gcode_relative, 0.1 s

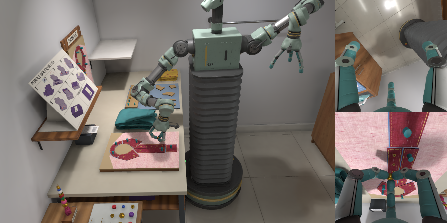R 368 -378 73, -2 -27 -96, 85 -51 13, 10, tips 0 -15 131, 10 5 131, -12 6 132. L 309 331 481, 0 0 -100, 0 -100 0, 142, tips 0 82 147, 71 -41 147, -71 -41 147. Base. Camera 1600 -279 1073, -84 -2 -55, 1 100 -5

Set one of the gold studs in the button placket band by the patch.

T1 G91 G1 X1.3 Y2.2 Z-5.4 A0.0 B0.0 C0.0 S0.0
T1 M100 (index) 1.0 0.4 0.5
T1 M100 (middle) -1.1 0.4 0.6
